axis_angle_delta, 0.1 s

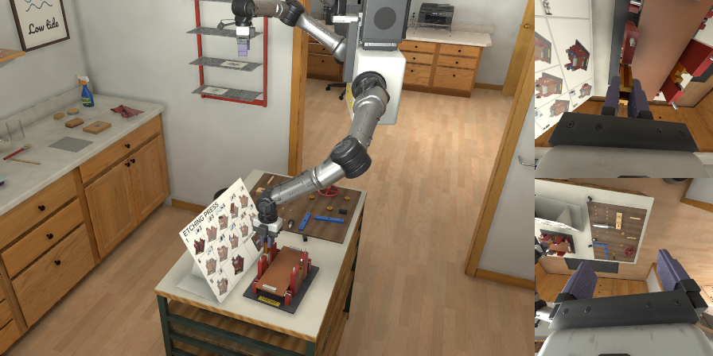R 544 -87 699, 0 0 -100, 0 -100 0, 94. L 405 547 174, 0 0 -100, -92 38 0, 16. Base. Camera 345 1841 1195, 4 -86 -50, -100 -5 1

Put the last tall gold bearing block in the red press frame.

right position: 0.0 0.0 0.0
left position: 0.0 0.0 -0.5; rotation: -0.30 0.95 0.07 0.2; gripper: 0.0
base: 0.0 0.0 0.0
